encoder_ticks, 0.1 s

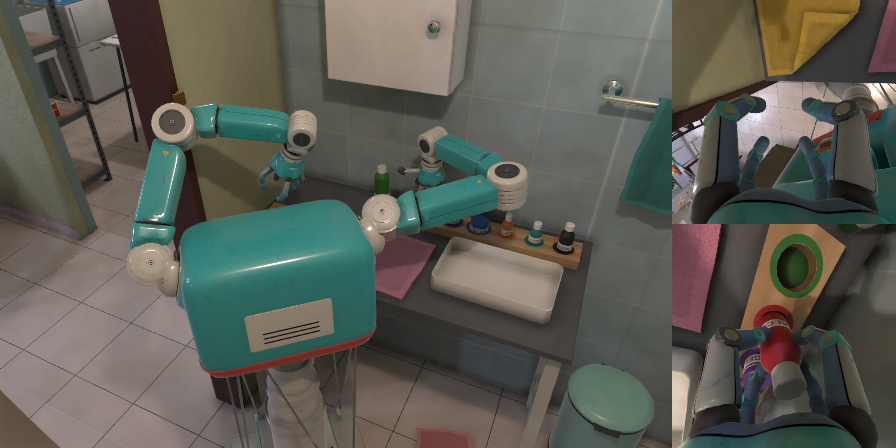R joints 127 122 -122 120 92 -81 83, 340 -531 102, 16 -7 -98, 44 -89 14, 37, tips 0 -27 122, 21 0 122, 0 24 122, -29 0 122. L joints 144 16 -75 92 -59 103 11, 268 -57 275, 34 30 -89, 1 -95 -31, 56, tips 0 34 123, 35 0 123, 0 -35 123, -35 0 123. Torso joints 323. Base. Camera -925 95 1020, 78 -20 -59, -27 -96 -3
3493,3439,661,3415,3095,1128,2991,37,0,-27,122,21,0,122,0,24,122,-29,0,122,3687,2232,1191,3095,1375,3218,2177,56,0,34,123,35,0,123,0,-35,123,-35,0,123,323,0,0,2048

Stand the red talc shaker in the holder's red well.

3476,3435,644,3419,3082,1161,2996,23,0,-11,115,-1,0,111,-1,1,110,-4,0,111,3687,2232,1191,3095,1375,3218,2176,56,0,34,123,34,0,123,0,-34,123,-34,0,123,323,0,0,2048
